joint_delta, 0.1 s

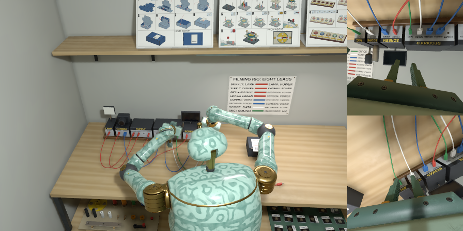R joints 112 31 -83 92 111 -105 124, 634 -132 148, 36 5 -93, 46 86 22, 30. L joints 83 26 -56 101 55 -76 51, 698 51 186, 81 -39 -45, 50 86 15, 30. Torso joints 184. Base. Camera -730 269 1262, 82 -12 -57, -17 -98 -4

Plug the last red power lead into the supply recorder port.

R500501500500501500499500 L501500500500501499500500 B500500498
